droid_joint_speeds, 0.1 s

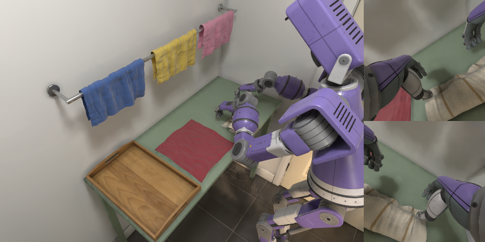R joints 24 36 -9 107 28 -62 21, 496 -271 59, 9 9 -99, 100 -1 8, 46, tips 15 16 124, 21 77 125, 4 77 125, -12 77 122. L joints 53 3 -61 90 -4 -80 64, 492 -97 61, 9 -8 -99, -100 1 -9, 46, tips 15 -16 125, 21 -77 125, 4 -77 125, -13 -77 122. Torso joints 483. Base. Camera -2 832 972, 49 -55 -68, -76 -65 -2

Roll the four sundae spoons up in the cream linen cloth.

[-0.18, 0.04, 0.09, 0.19, -0.04, 0.05, 0.05, 0.53, 0.000, 0.000, 0.000, 0.000, 0.000, 0.000, 0.000, 0.000, 0.000, 0.000, 0.000, 0.000, -0.07, 0.04, -0.05, 0.18, -0.12, -0.09, 0.05, 0.52, 0.000, 0.000, 0.000, 0.000, 0.000, 0.000, 0.000, 0.000, 0.000, 0.000, 0.000, 0.000, 0.000, 0.000, 0.000, 0.00]
